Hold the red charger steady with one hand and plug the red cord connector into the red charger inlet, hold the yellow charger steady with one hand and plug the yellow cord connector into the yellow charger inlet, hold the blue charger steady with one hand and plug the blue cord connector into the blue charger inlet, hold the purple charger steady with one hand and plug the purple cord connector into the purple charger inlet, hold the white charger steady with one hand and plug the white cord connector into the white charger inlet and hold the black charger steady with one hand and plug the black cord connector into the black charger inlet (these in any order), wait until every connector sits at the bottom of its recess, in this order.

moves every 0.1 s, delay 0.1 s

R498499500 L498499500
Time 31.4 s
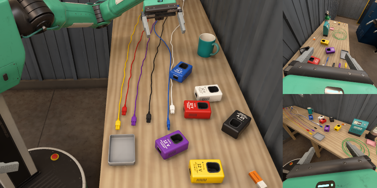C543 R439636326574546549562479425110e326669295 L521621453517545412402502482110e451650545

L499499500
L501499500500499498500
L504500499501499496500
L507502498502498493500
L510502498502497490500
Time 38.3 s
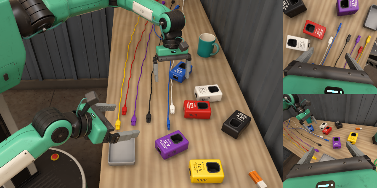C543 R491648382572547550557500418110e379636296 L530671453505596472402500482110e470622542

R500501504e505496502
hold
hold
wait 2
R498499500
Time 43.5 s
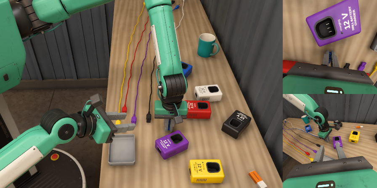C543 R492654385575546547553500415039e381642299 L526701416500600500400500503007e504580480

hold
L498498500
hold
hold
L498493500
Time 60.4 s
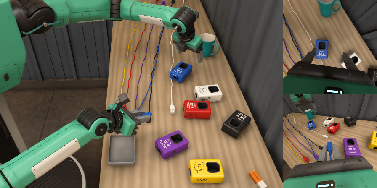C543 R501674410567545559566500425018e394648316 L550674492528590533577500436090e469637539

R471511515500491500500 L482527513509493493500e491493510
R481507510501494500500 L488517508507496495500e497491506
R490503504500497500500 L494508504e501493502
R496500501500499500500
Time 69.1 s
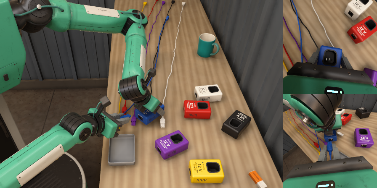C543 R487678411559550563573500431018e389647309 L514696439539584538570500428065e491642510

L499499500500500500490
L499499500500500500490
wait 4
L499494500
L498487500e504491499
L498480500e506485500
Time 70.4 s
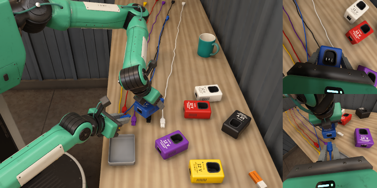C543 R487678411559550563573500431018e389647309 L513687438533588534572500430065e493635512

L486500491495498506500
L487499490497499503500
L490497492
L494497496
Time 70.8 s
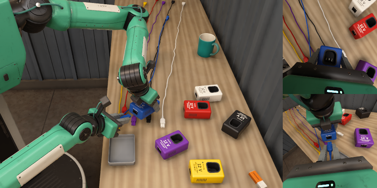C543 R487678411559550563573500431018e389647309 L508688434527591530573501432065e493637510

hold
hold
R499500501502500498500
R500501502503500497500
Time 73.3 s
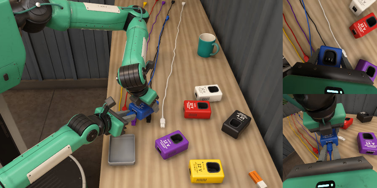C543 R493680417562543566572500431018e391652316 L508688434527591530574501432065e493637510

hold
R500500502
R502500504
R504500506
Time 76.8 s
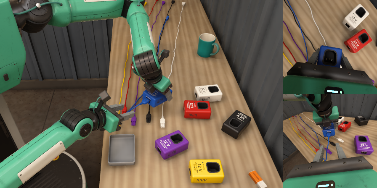C543 R489671414563542565572500431040e390649311 L526683450532590529567501425065e487621526

L538490534502508497500
L539493535502508497500
R498499500 L539495535501508497500
L538496534501508497500
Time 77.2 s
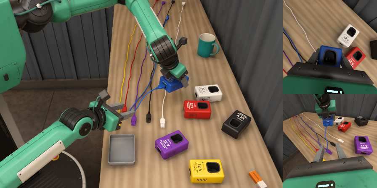C543 R490671414563542565572500431040e390649311 L544680466538588528557501418065e482611533

L538496534502508497500
L539496534501508497500
L539497535501508497500
L538499535501508497500
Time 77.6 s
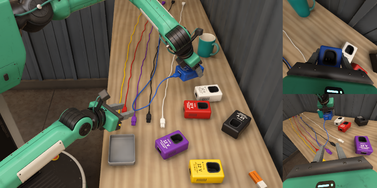C543 R489671414563542565572500431040e390649311 L562679481545586524547501412065e479605537

L538503534501508497500
L538507533501508497500
L535512531501507497500
L532516528501506498500
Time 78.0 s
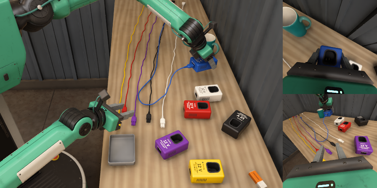C543 R489671414563542565572500431040e389649311 L579681496551584520536501407065e479605536

L522522520500505498500
L512527511500503498500
L504527505
L500523500
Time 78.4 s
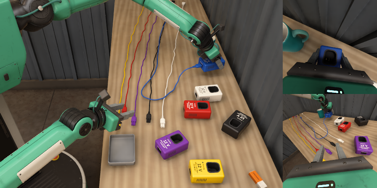C543 R489671414563542565572500431040e389649311 L588692504554582517530500405065e481611534

L498515499
L497508499
hold
L498501499500500500525
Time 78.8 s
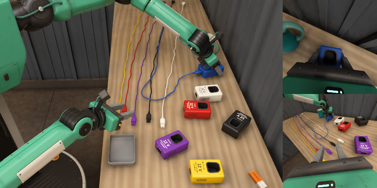C543 R489670414563542565572500431040e389649311 L588698504554582517530500405065e482614533

hold
hold
L499498500
hold
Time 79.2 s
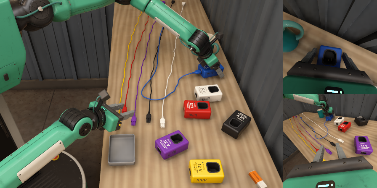C543 R489671414563542565572500431040e389649311 L588699504554582517530500405090e482614533

hold
hold
R496496491500503500500 L494492499
R493492480499507501500 L489485497
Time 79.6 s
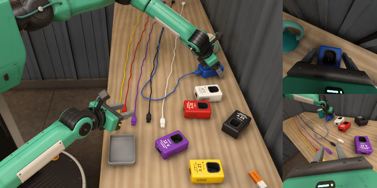C543 R489670412564542564571500429040e388650310 L588698504554582517530500405090e482613533

R487488467499512501500e478510486 L483474495
R484485459498515501500 L478468492500501500500
R487487463498513501500 L476469488500504501500
R492491474499509501500 L476475483500508503500
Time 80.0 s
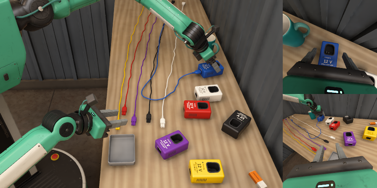C543 R484665397574545550556500417040e378654304 L579686500554582516528501404090e478602538

R496495488 L479483478499512504500e493490506
R499498497500502500500 L481489474499516505460
R499499500 L481491472499518506460
R498499500500500500500 L479493471499518506460
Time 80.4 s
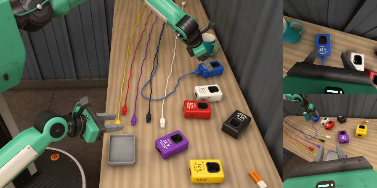C543 R483664394576546547553500415040e376655303 L571681489550586504505501400058e474597540

L479493471500518506468
L479493471500519506500
L480496471500519506500
L480499472501518506500
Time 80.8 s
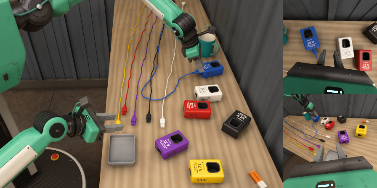C543 R483664393576546547553500415040e376655303 L563678477542590491477500403026e474597541

L479501472502518506500
L479501472502518505500
L479502472502518505500
L479502472503518505500
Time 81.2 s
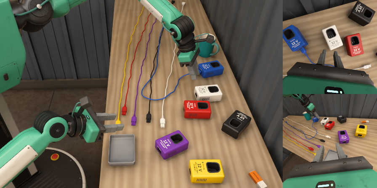C543 R483664393576546547553500415040e376655303 L554680464531594484452501412026e476600539

L479502473503518505500
L479502473503518505500
L480501474504518505500
L479501474504518504500
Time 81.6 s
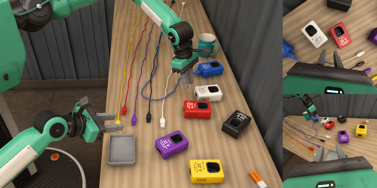C543 R483664393576546547553500415040e376655303 L545681453518597482429500429026e480607535

L480501474504518504500
L480502474505518503500
L479503474505519503500
L479503474505518503500
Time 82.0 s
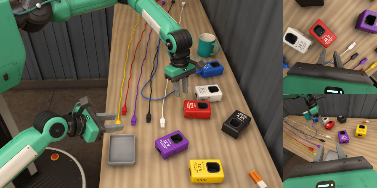C543 R483664393576546547553500415040e376655303 L537682441509598485412500452026e485616529

L480506475505518503500
L481509475505518502500
L481510475506518501500
L481511475506518501500
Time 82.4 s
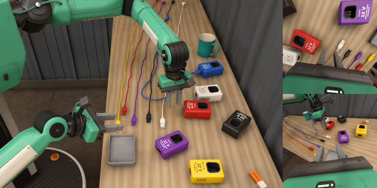C543 R483664393576546547553500415040e376655303 L529686430502600492403500478026e490626520

L481511475506518501500
L482510477505516501500
L485507482504512500500
L490504489503508500500e506506485
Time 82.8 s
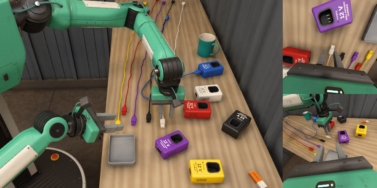C543 R483664393576546547553500415040e376655303 L522691420500600499400500501026e494635510

L495501495501504500500
hold
hold
L498503500
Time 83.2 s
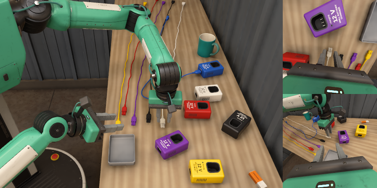C543 R483664393576546547553500415040e376655303 L521692419500600500400500505026e495634508

L498507501
L498512501
L498514501
L498514500
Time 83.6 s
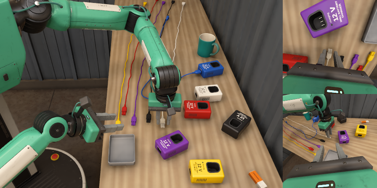C543 R483664393576546547553500415040e376655303 L520697419500600500400500505026e495636508

L499512500
L499508500
L499504500
hold
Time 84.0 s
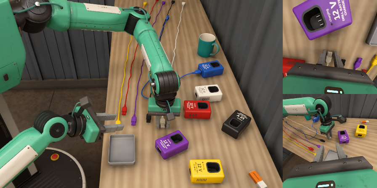C543 R483664393576546547553500415040e376655303 L520701419500600500400500505026e494637508

hold
L498499500500500500474
hold
hold
hold
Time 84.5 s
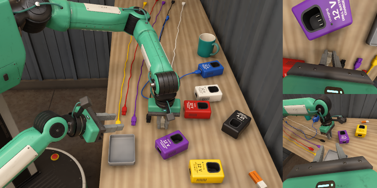C543 R483664393576546547553500415040e376655303 L520701419500600500400500505015e494637508

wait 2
L499494500
L499487501
L499479500500499499500
L499475500500497499500
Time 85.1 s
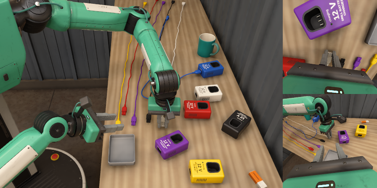C543 R483664393576546547553500415040e376655303 L520698419500600500400500505015e494636509

L498477500501493500500
L496484499501489501500
L496490498501485500500
L496494499502482500500
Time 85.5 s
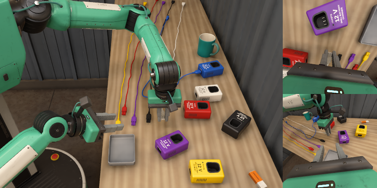C543 R483664393576546547553500415040e376655303 L520690419500600501400500492015e495634508

L496496499502481500500
L496496499502481500500
L495496499502481501500
L495496499502482501500
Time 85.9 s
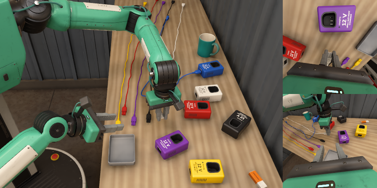C543 R483664393576546547553500415040e376655303 L518688418499600504407500464015e496636506

L496497499502481501500
L496497498501481500500
L495496498501481501500
L495496499502482501500
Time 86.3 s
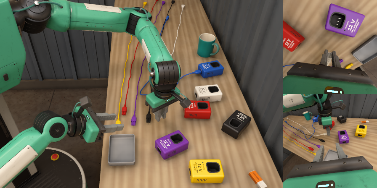C543 R483664393576546547553500415040e376655303 L517687418496600505421500438015e496637505

L496496499502482501500
L495496499501481501500
L495496498501481501500
L495496498501482501500
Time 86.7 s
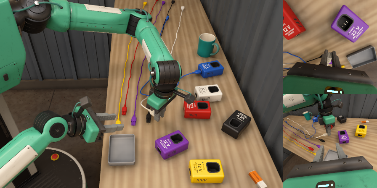C543 R483664393576546547553500415040e376655303 L515686417492600506442500419015e496638504

L495496498501482502500
L495496498500481502500
L495496498500481501500
R499499501 L495495498501481501500
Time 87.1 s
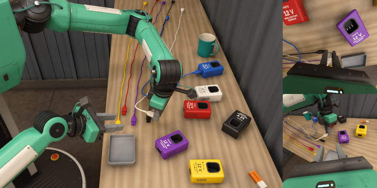C543 R483664393576546547553500415040e376655303 L514685416488599504467500405015e496638504

R502500503 L495496498501482502500
R506502506 L495496498500482502500
R513505511 L496496498500481502500
R518506516 L496496498500481502500
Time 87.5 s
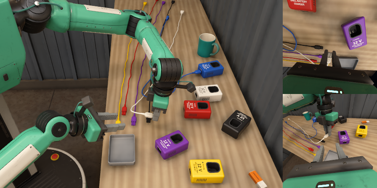C543 R486665395576546547553500415040e379656306 L512683415485599501495500400015e496639504

R521507518e521500519 L496496498499481502500
R522508518 L495496498499481501500
R521507517 L495496497500481501500
R518507516 L496496497500482502500
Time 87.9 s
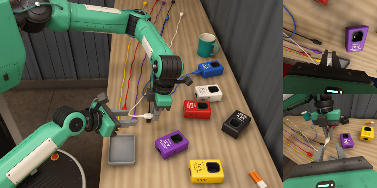C543 R496669403575546547553500415040e388657315 L511682415483598496524500403015e495639506

R513505512 L496496497499482502500
R508503508 L496496498499483501500
R503500505 L497497498499488501500
R500499501 L497497499500493501500
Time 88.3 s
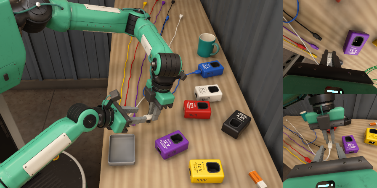C543 R501671408575546547553500415040e392657320 L510681413482598490548500413015e494638508

L498498499500496500500
hold
hold
hold
